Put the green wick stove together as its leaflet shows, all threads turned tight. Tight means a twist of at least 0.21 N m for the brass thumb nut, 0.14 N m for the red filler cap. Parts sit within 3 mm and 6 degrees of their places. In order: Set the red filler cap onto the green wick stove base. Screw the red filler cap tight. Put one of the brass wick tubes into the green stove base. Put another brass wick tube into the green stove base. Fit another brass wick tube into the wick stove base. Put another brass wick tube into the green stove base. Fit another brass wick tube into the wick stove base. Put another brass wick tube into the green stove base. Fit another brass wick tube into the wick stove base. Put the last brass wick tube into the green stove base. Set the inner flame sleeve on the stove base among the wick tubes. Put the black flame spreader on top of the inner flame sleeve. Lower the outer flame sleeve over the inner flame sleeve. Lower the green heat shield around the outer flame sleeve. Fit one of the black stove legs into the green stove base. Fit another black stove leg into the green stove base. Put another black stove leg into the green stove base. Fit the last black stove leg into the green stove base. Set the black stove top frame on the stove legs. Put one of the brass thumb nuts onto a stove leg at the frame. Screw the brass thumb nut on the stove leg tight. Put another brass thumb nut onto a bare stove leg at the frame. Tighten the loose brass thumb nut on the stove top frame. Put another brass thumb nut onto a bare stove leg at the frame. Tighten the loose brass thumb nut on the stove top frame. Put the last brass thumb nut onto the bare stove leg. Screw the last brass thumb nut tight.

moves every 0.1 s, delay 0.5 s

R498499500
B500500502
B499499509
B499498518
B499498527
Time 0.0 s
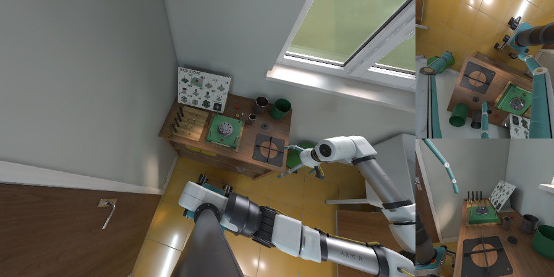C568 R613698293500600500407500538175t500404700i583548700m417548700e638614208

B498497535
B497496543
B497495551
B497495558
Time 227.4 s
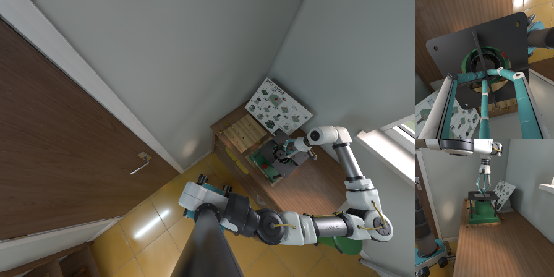C568 R624726319493600502401493513004t500498698i510506699m490506699e647656231

hold
hold
hold
R498499500t500513495i480490492m520487491
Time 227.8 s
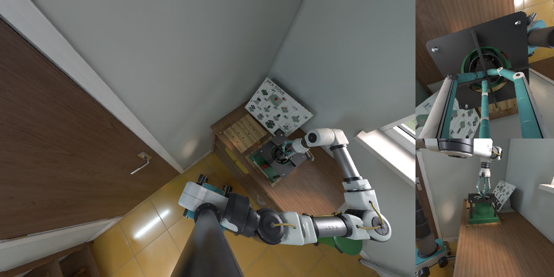C568 R624732319492600502401492514004t500498698i510506699m490506699e647658230

Rt500501500i500500501m500500501
Rt500499500i501500500m499500500
Rt500499500i501501500m499501500
Rt500498499i501501499m499501499
R499499499t500498499i502501499m498501499
Rt500487500i507505499m493504499
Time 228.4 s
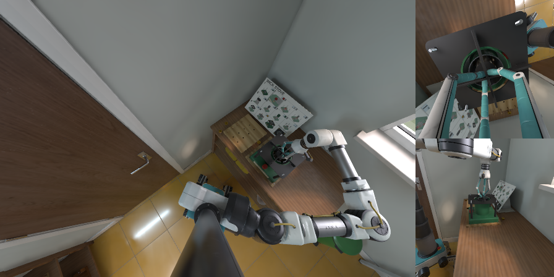C568 R624733319492600502401492514004t500497698i510506699m490506699e647658230

Rt500481501i513508500m487507500
Rt500480501i515509501m486508500
Ri509505501m492505501
Ri502501500m498501500
Ri498499500
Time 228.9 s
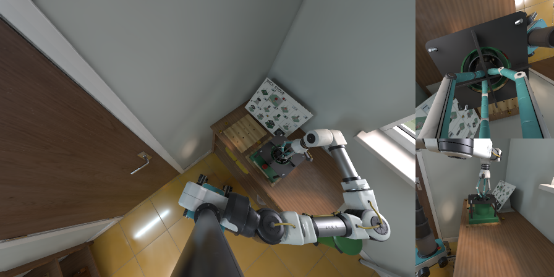C568 R624733319492600502401492514012t500493698i514508699m487508699e647658230

R498493500t500499500
R498482500
R497467502
R495452505
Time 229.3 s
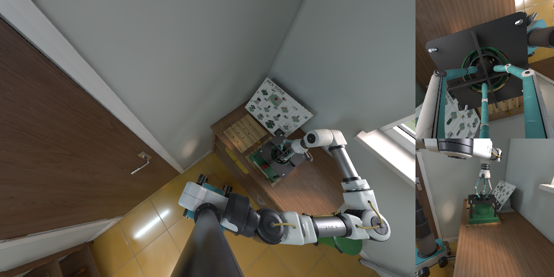C568 R624733319492600502401492514049t500471699i528516699m473516699e647658230

R491451511500489501500t500494500i505503500m495503500e500488516
R487461520500469503500t500488500i510506500m490506500e499490528
R482476527500451505500t500484500i514508500m486508500
R480488532502441507500i511506500
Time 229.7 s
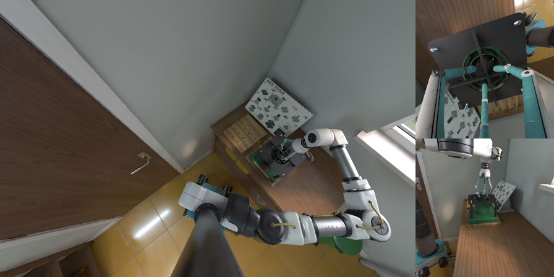C568 R624730319492600502401492514049t500469699i527515699m473516699e647658230

R479495533503437508500t500494500m494503500
R478497534505435510500
R478499534507435511500
R478500535508435512500
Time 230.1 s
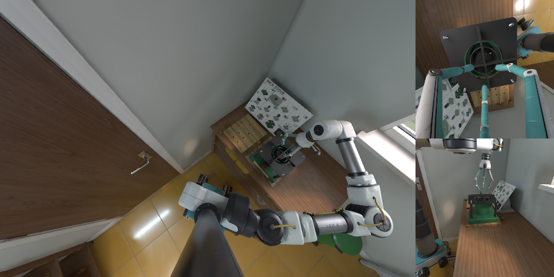C568 R621716323490600501401490497066t500460699i534520699m466520699e648654235

R479503534510436513500
R479507533511436513500
R480512531512437515500
R481518529514437516500e483513536
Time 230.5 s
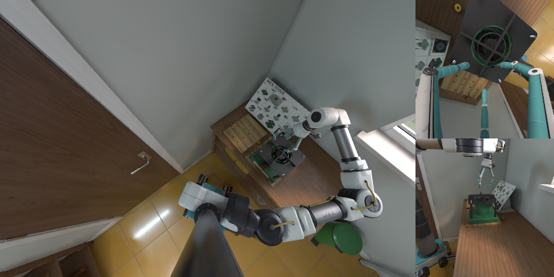C568 R614714334481598493433482428084t500451699i542524699m458524699e644656253

R483526527514443515500
R484535524512453513500
R485546522509468509500
R486557520506482505500
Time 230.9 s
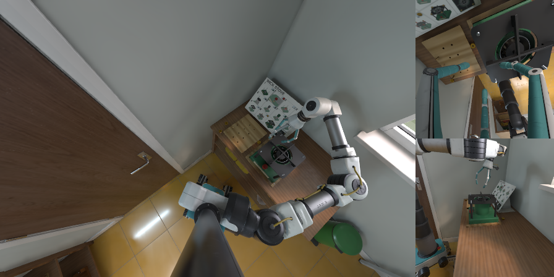C568 R608716343474596488490485402084t500451699i542524699m458524699e641658263

R488566517503492502500
R490571513
R492572509
R494570505
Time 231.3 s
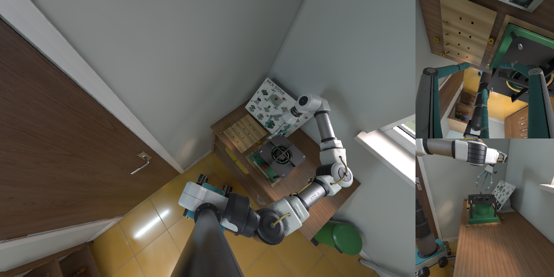C568 R601727353467593482553503415084t500451699i542524699m458524699e634665277

R496562502
R497549500
R498532500
R498517500
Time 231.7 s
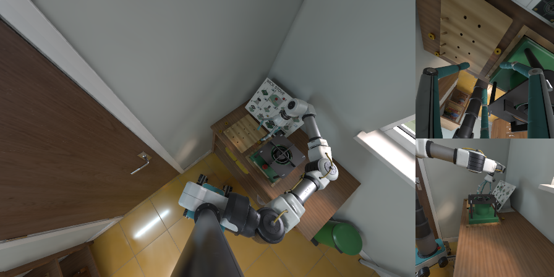C568 R598746357466592482558506419084t500451699i542524699m458524699e630672281

hold
R499501499
hold
hold
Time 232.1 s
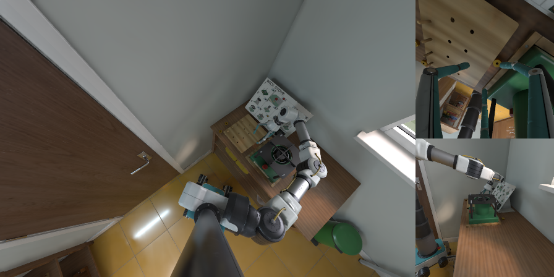C568 R598765358466592482558506419084t500451699i542524699m458524699e625681283

hold
R498506500
R498513500
R497519500
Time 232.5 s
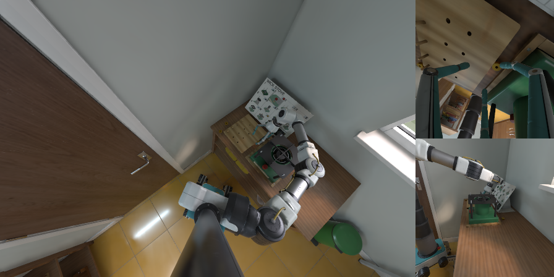C568 R598769358466592482558506419084t500451699i542524699m458524699e624683283

R496519499
R494513497
R491507494
R488501491
R484500488
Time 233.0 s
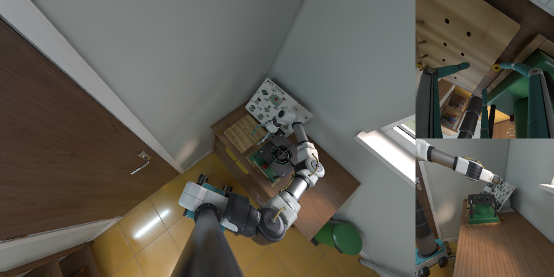C568 R597770358466592482558506419084t500451699i542524699m458524699e624684284

R480499485
R476499482
R473499479
R471499478
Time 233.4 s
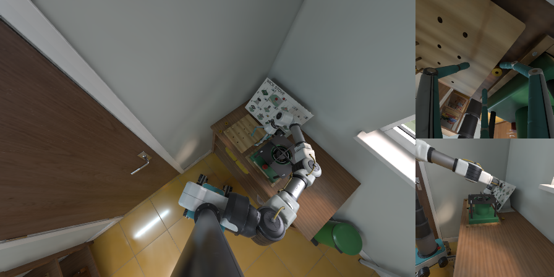C568 R596775358466592482558506419084t500451699i542524699m458524699e622686284

R471498478
R470498478
R471499478
R471499478
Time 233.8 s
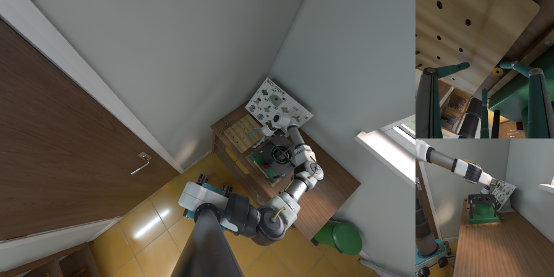C568 R591776354466592482558506419085t500451699i543524699m458524699e625687280

R471499478
R471499478
R471499478
R471499478
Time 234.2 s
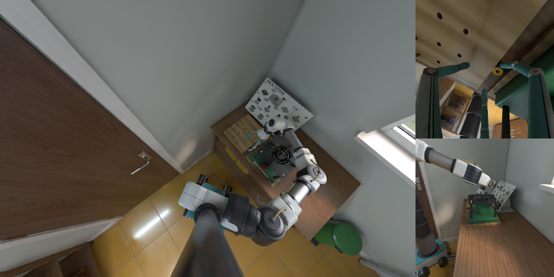C568 R582776347466593483558506419085t500451699i543524699m458524699e628688275

R473498480
R477498483
R481498486e503499497
R485498489
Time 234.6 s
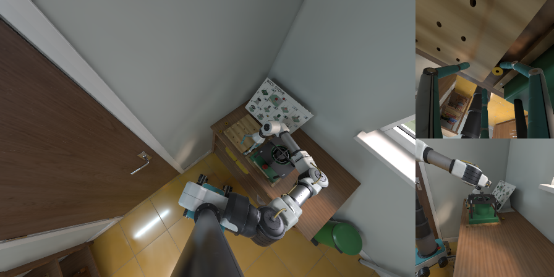C568 R573776340466593483558506419085t500451699i543524699m458524699e629689272

R491495494
R497492498
R500487501
R501484501501499500500t500503500i497499500m503499500
